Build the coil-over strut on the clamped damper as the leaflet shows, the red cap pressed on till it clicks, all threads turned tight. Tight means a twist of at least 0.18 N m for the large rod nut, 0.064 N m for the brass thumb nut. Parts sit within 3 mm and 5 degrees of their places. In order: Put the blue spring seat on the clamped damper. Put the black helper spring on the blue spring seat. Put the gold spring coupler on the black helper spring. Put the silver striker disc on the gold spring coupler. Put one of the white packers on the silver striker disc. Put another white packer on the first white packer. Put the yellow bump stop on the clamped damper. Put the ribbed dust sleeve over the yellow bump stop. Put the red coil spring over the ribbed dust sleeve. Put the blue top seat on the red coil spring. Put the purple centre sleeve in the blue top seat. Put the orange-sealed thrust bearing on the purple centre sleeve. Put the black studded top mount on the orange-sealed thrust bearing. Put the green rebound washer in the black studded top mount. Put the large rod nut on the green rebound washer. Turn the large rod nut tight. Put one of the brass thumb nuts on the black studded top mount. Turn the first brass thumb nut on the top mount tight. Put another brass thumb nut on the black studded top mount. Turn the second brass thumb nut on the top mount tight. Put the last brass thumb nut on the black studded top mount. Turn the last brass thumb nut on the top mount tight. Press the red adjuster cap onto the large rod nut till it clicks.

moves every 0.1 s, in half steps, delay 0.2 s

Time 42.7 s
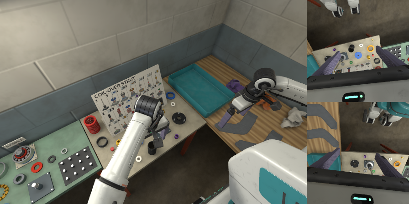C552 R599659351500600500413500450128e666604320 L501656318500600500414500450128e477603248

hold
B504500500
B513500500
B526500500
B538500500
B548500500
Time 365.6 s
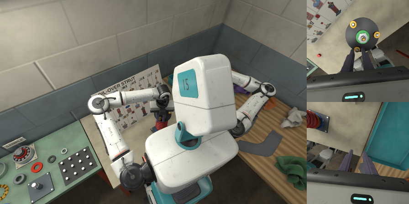C552 R586709424500600500569500572036e653655393 L518710379500600500598500519025e448637352

L504500509500386500500
L499500512500390500500
L498500510500426500500
L499500506500470500500
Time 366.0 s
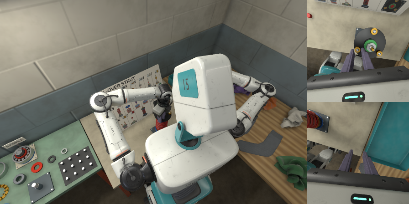C552 R586709424500600500569500572036e653655393 L519710381500600500551500586025e451632352

hold
L497500503
L497500503502502500485
hold
hold
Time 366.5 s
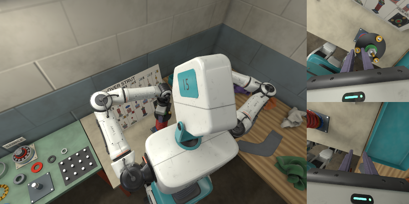C552 R586709424500600500569500572036e653655393 L519710381500600499529501596024e452630351

hold
hold
hold
L498500500500504500500
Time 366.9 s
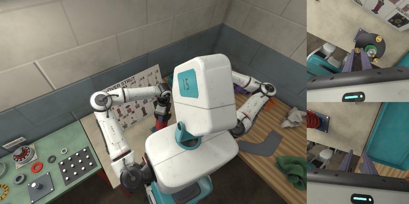C552 R586709424500600500569500572036e653655393 L519710381500600500530500595019e452630351

L498500500500538500500
L497500497500582500500
L495500497500606500500
L493500496500612500500
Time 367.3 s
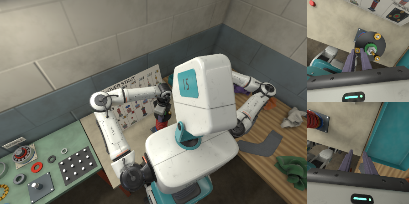C552 R586709424500600500569500572036e653655393 L519710381500600500548500588019e451631351

L492500498500614500500
L492500500500614500500
L493500502500612500500
L493500502500612500500e492516500
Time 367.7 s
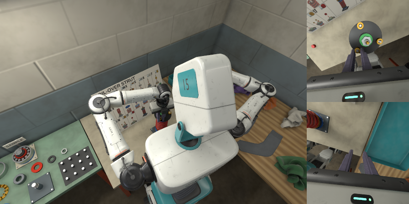C552 R586709424500600500569500572036e653655393 L518710380500600500598500522019e449636352

L495500505500612498500
L495500505500612498500
L496500507500612498500
L498500508500614500500
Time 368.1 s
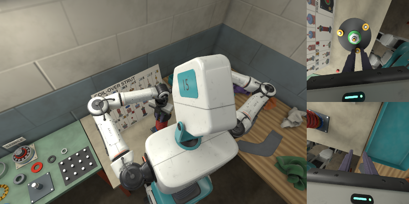C552 R586709424500600500569500572036e653655393 L516710380500600500581500442019e447641353

L499500506500614500500
L499500506500612500500
L500500506500602500500
L500500506500584500500
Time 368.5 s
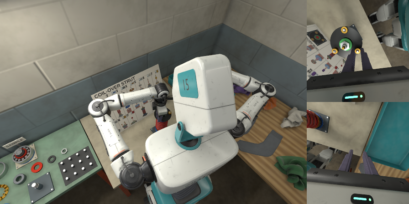C552 R586709424500600500569500572036e653655393 L516710382500600500511500401019e446646353

L501500504500554500500
hold
hold
L500500500500500500525
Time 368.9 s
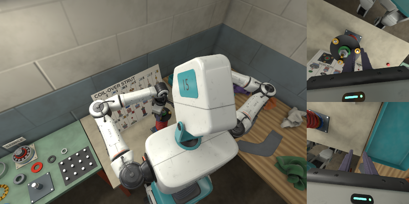C552 R586709424500600500569500572036e653655393 L516710383500600500461500408019e446648354

hold
hold
hold
hold
hold
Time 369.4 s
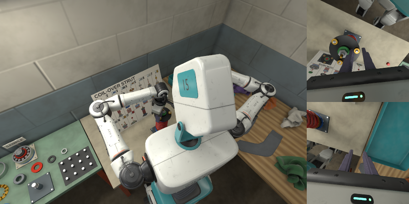C552 R586709424500600500569500572036e653655393 L515710381499600499460498408039e446648354

L507500514
L507486514
L507464514
L508440517e503464495
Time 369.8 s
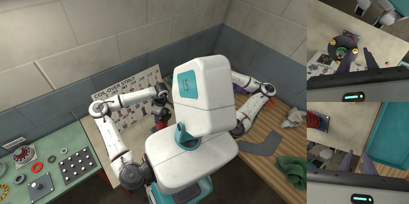C552 R586709424500600500569500572036e653655393 L515710381499600498460498408042e446648354

L508424517e502454490
L500436506
L492458498
L481474493502500499500
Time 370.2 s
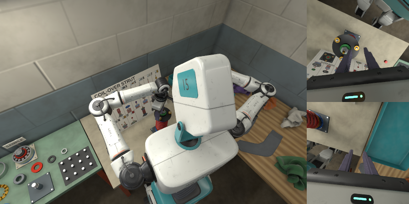C552 R586709424500600500569500572036e653655393 L516700383499600499460498408044e448642354

L469486490
L447500482
L422516476
L409532470
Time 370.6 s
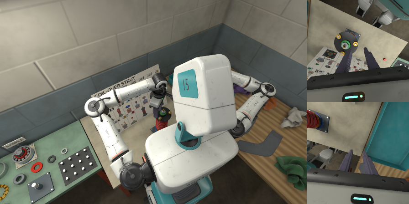C552 R586709424500600500569500572036e653655393 L512694381500600500460500408044e444640351

L408544470
L410552471
L412554471
L414556472
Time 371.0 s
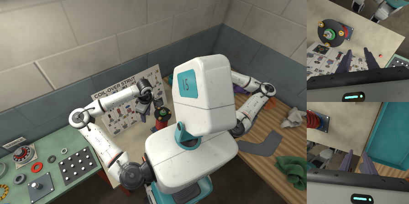C552 R586709424500600500569500572036e653655393 L493700376501600501460501408044e429646339

L416560472e454532422
L418562473
L418562473
L420566473
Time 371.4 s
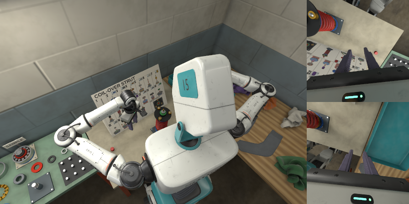C552 R586709424500600500569500572036e653655393 L474712369501600500460501408044e417655322

L422568476
L424568476
L426570475
L430574474
